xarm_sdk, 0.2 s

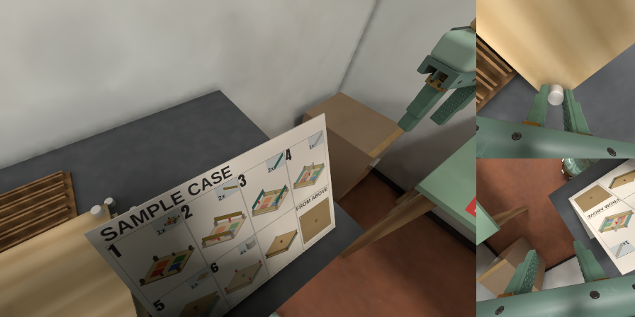R 404 -291 307, -1 -1 -100, -24 97 0, 52. L 162 609 89, -1 0 -100, -93 37 0, 21. Base. Head 0 52. Camera 161 0 517, 62 0 -79, 0 -100 0
right.set_servo_cartesian([403.6, -291.0, 307.0, -179.7, -0.5, -166.3])
right.set_gripper_position(402)
left.set_servo_cartesian([162.4, 608.8, 89.2, 179.8, -0.3, -111.7])
left.set_gripper_position(161)
base.move(0.0, 0.0, 0.0)
head.move(-0.1, 51.9)

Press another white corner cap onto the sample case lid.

right.set_servo_cartesian([403.9, -290.9, 306.9, -179.7, -0.5, -166.3])
left.set_servo_cartesian([162.6, 608.8, 86.2, 179.8, -0.2, -111.7])
left.set_gripper_position(0)
